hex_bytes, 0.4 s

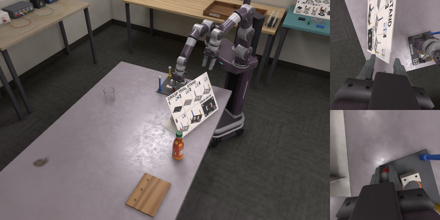R 91 1266 1656, -20 94 -27, -83 -2 56, 23. L 304 1012 1583, -19 96 -18, -64 2 77, 50. Base. Camera 1341, 1 67 74, 100 -1 0

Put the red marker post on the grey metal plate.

7DF7FC869800800800FFF800800800800800800767800800800
